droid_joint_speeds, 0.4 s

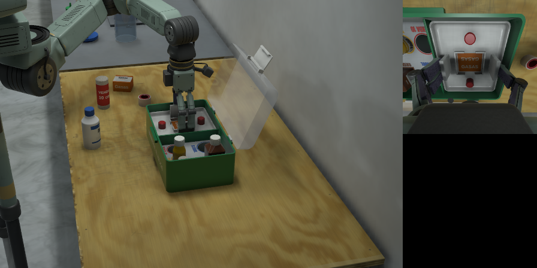R joints -38 108 80 121 70 88 -72, 584 -176 92, 0 -1 -100, 22 98 -1, 107. Torso joints 549. Base. Camera -32 -1453 883, 40 76 -51, 89 -46 2

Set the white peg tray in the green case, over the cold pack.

[0.00, 0.00, 0.00, 0.00, 0.00, 0.00, 0.00, 0.00, 0.000, 0.000, 0.000, 0.000]
